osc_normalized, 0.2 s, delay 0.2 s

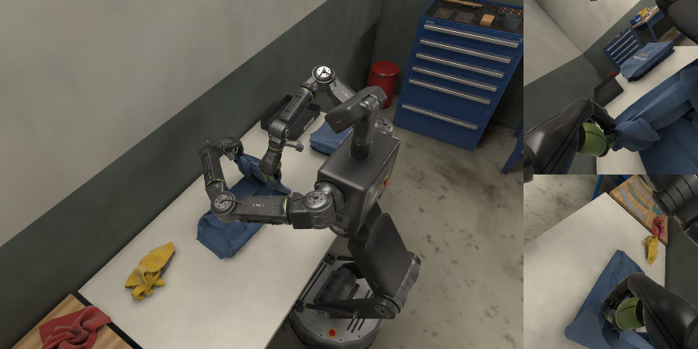R 342 34 196, 0 -25 -97, 4 97 -25, 0, tips 15 42 123, 21 57 125, 4 57 125, -12 51 122, -28 53 109. L 554 23 199, 0 -24 -97, 0 97 -24, 0, tips 16 -42 123, 21 -57 125, 4 -57 125, -12 -52 122, -28 -54 109. Base. Camera -264 850 1294, 44 -53 -73, -80 -59 -6

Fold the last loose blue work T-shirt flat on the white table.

[-0.004, 0.003, 0.001, 0.000, 0.000, 0.000, 1.00, 0.000, 0.000, 0.000, 0.000, 0.000, 0.000, 0.000, 0.000, 0.000, 0.000, 0.000, 0.000, 0.000, 0.000, 0.000, -0.005, 0.003, -0.002, -0.005, 0.002, 0.001, 1.00, 0.000, 0.000, 0.000, 0.000, 0.000, 0.000, 0.000, 0.000, 0.000, 0.000, 0.000, 0.000, 0.000, 0.000, 0.000, 0.004, 0.255, 0.000]
